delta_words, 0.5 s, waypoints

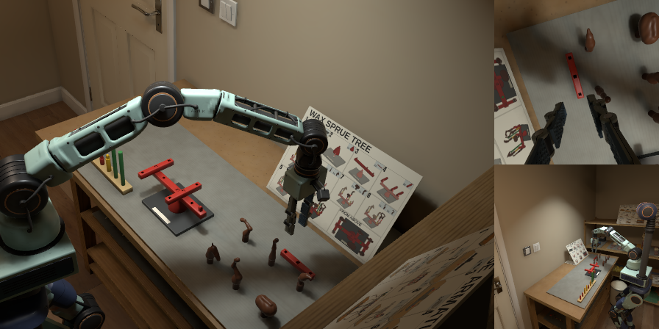R 211 1007 1002, 0 100 -1, -75 0 -66, 39. Base. Camera 1164, 5 63 77, 100 -8 0

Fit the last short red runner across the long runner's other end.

R right 0 B500467500
